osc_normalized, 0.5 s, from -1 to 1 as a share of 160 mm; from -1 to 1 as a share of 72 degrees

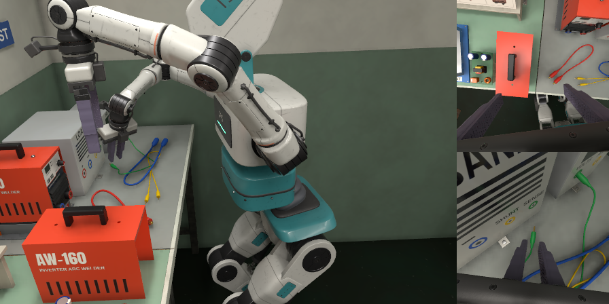R 490 -323 841, 22 -38 -90, -86 -50 0, 23. L 478 175 1146, 0 0 -100, 0 -100 0, 128. Base. Camera 372 995 1484, -21 -86 -46, -97 25 -4

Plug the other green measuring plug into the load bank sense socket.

[0.066, -0.107, -0.258, 0.000, 0.000, 0.000, 0.64, 0.000, 0.000, 0.000, 0.000, 0.000, 0.000, -1.00, 0.000, 0.000, 0.000]
